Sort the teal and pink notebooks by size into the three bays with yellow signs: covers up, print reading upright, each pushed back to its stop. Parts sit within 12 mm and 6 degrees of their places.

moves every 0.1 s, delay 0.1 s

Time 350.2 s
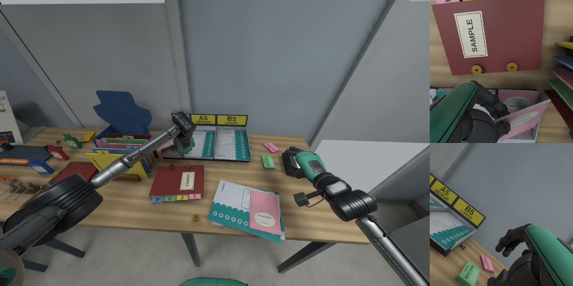C541 R569597340492577564490436576042t515519624i524575625m506575625r490540566l479540559e601589210 L456604375448541575469409528000t515461624i523446625m506446625r490457556l478458551e421571288 E503538

L501499500500493500500
L501499500500493500500
L501500501500493500500
L501500501499494501500
L500503500496499502500
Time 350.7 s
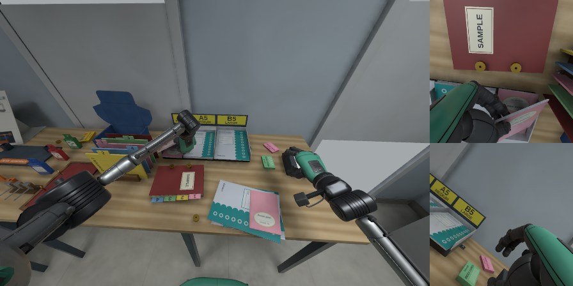C541 R569597340492577564490436576042t515519624i524575625m506575625r490540566l479540559e601589211 L456604375439541568466409524000t515461624i523446625m506446625r490457556l478458551e425571290 E503538

L500506500492503503500
L499508500490506503500
L499508500490507503500
L499509500490507503500t502485495i499508497m500504499
L499508501490506504500
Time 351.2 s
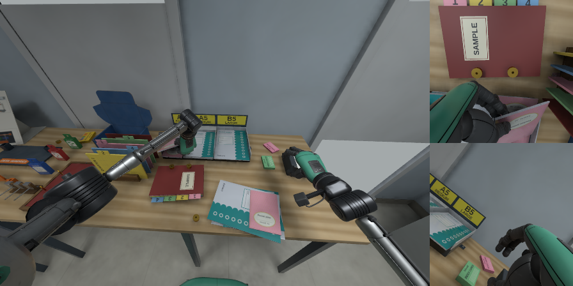C541 R569597340492577564490436576042t515519624i524575625m506575625r490540566l479540559e601589211 L456607375442547566473412539000t515461624i523446625m506446625r490457556l478458551e428570292 E503538

L499508501490506504500
L499508500490507503500t501487495m500506497
L499509500491508498500
L498508500492508494500
L497508500493508492500
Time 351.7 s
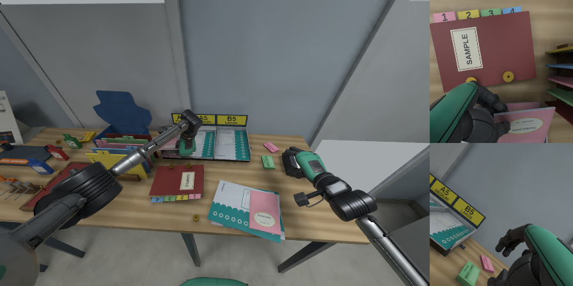C541 R569597340492577564490436576042t515519624i524575625m506575625r490540566l479540559e601589210 L456612375449557564481420556000t515460624i524446626m507444626r490457556l478458551e431568294 E503538

L497508500493509491500
L498508500493509491500m499508496
L498508501493509492500
L498506501494507494500
L499505500496505496500
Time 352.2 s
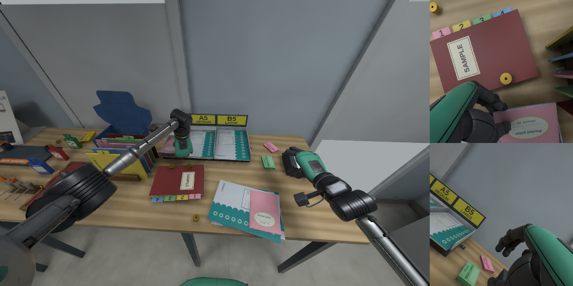C541 R569596340492577564490436576042t515519624i524575625m506575625r490540566l479540559e601589211 L456617376469571563480431569001t516461624i524444626m507445626r490457556l478458551e428568293 E503538

hold
hold
L500500501499500499500
hold
Lt500490496i498508497m499505497
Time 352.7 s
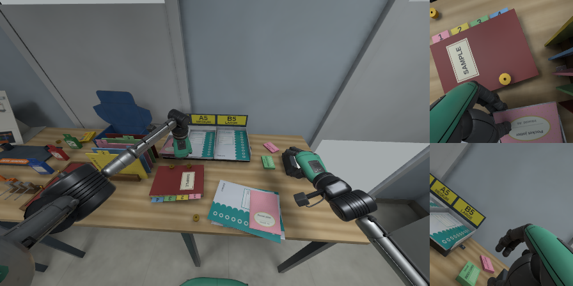C541 R569596340492577564490436576042t515519624i524575625m506575625r490540566l479540559e601589211 L456618376472573563480432570002t516461624i524444626m507445626r490457556l478458551e428568293 E503538

L500501500t500496499i499503499m500502499
L500501500499498499500t500501500i500499500m500499500
L500500500500497497500t500501500i500499500m500499500
L500499500501496496500t500501500i500498500m500498500
L501499499501496496500t500502500i500498500m500498500
L504499497501496496500t500505500i500495500m500494499r500501501l500501501
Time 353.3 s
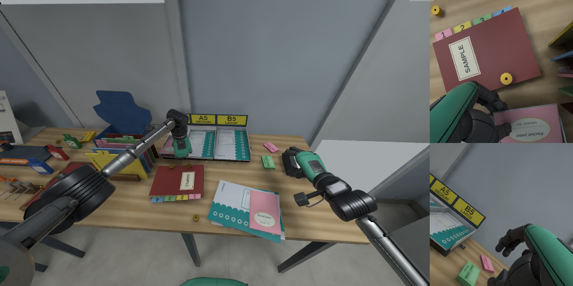C541 R569597339492577564490436576042t515519624i524575625m506575625r490540566l479540559e601589210 L456618375472573562475432569006t516463624i524442626m507442627r490457556l478458551e427569292 E503538

L510500494500497497500t500505500r500501502l500500503
L515500490498499499500t500503500i499498499m499498499r500502506l500501504
L519499488497500499500r500501504l501502506
L520499488i500501500r500501507
L516499491498500499500i500501500r500501505l501500502
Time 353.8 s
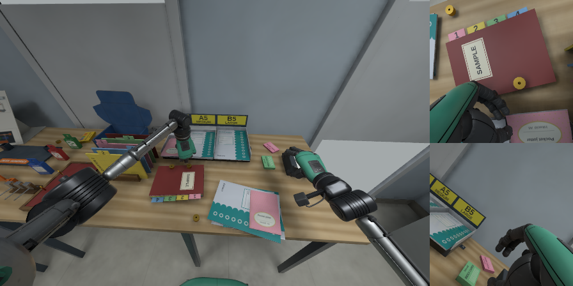C541 R569597340492577564490436576042t515519624i524575625m506575625r490540566l479540559e601589210 L462618372473575560469434569016t516468624i524438625m506438625r490459561l478460556e428570291 E503538

L511500494t499500500r500501503l501500502
L506500497r500500501
Lr500500501
hold
hold
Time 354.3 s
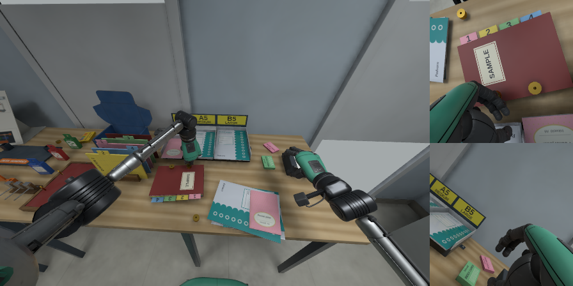C541 R569597340492577564490436576042t515519624i524575625m506575625r490540566l479540559e601589210 L467618369474577559469436570015t515468624i524438625m506438625r490460566l479461559e430571291 E503538

L495499500500503500500
L490499500500507500500
L483500500500512500500
L477500501500516500500
L474500501500519500500
